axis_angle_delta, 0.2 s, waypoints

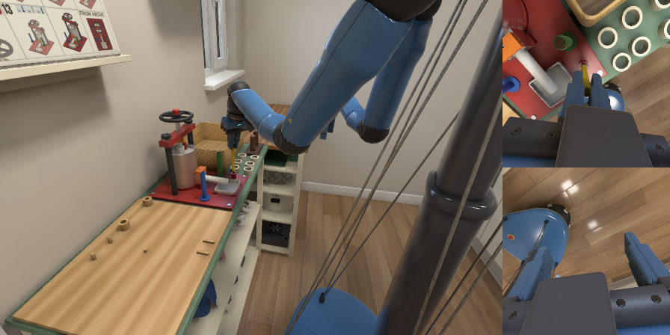R 323 -467 142, 0 0 -100, 0 -100 0, 94. L 581 -75 163, 23 -12 -97, -45 -89 0, 11. Base. Camera 27 688 557, 46 -75 -47, -85 -53 1

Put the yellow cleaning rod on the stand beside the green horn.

right position: 0.0 0.0 0.0
left position: 0.0 0.0 -1.2; rotation: 0.25 -0.92 0.31 0.2; gripper: 0.0
base: 0.0 0.0 0.0
